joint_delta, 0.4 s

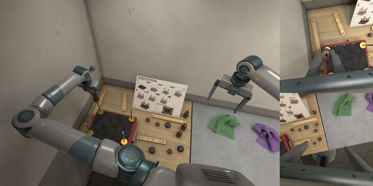R joints 113 9 -90 80 -68 97 -109, 604 32 515, 0 0 -100, 0 -100 0, 128. L joints 72 111 -75 102 -88 72 14, 350 758 331, 24 9 -97, 37 -93 0, 31. Torso joints 840. Base. Camera -55 121 1176, 54 35 -76, 57 -82 3

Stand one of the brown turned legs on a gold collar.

L498499487498498481499469 B500500500
